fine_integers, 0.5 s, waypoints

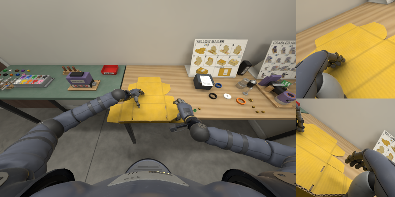R 440 -172 924, 44 10 -89, 89 4 45, 90, tips 14 -6 124, 21 98 125, 4 99 125, -12 100 122, -28 98 106. L 561 53 878, 0 -38 -93, -98 19 -7, 96, tips 15 13 122, 21 -106 124, 4 -106 126, -13 -107 122, -28 -104 102. Base. Head 0 52. Camera 123 0 1454, 62 0 -79, 0 -100 0
44030,-17158,92450,19360,20585,5567,8987,1410,-640,12421,2083,9838,12516,379,9856,12524,-1249,9959,12179,-2782,9763,10584,56116,5316,87822,18035,-22222,4325,9600,1507,1315,12237,2118,-10609,12370,425,-10649,12561,-1257,-10721,12154,-2774,-10414,10233,0,0,0,15,9085

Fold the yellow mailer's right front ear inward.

45792,-10305,91825,20843,22228,2940,8802,1505,-420,12438,2079,9842,12513,381,9872,12524,-1254,9994,12184,-2813,9888,10523,55869,5372,86609,17957,-22189,4214,8903,1002,239,12462,2121,-10614,12368,419,-10643,12565,-1251,-9712,12345,-2765,-10415,10236,17,0,4,21,9081
